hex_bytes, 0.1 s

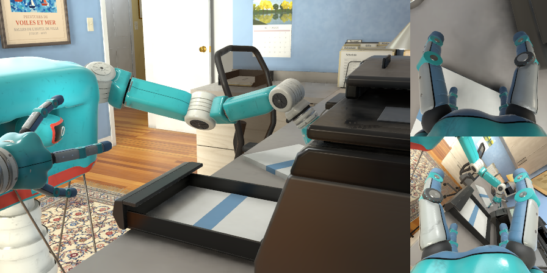R -221 180 618, 32 7 95, 95 -9 -31, 126, tips 0 -73 123, 72 0 123, 0 72 123, -72 0 123. L 330 335 974, 61 75 -26, -7 -28 -96, 126, tips 0 73 123, 73 0 123, 0 -73 123, -72 0 124. Camera 393, -1 26 97, 100 2 0

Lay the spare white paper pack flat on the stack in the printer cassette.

8008008008008008000008008008008008008008008008008008008007997A078F800800800000800800800800800800800800800800800800
